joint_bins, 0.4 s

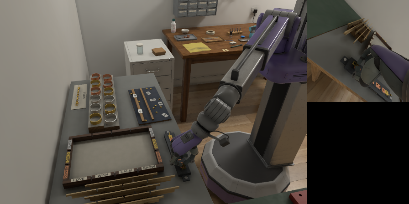R joints -45 81 224 -27 -53 48, 649 526 19, 0 0 -100, 99 14 0, 0, tips 18 36 104, 19 57 104, 7 34 80, -8 30 72, -17 31 64. Torso joints 683. Base. Camera 824 1043 652, -12 -82 -56, -99 15 -1

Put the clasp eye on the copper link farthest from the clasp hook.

129 128 128 129 129 126 0 128 128 128 128 128 128 128 128 128 128 128 128 128 128 128 128 128 128 128
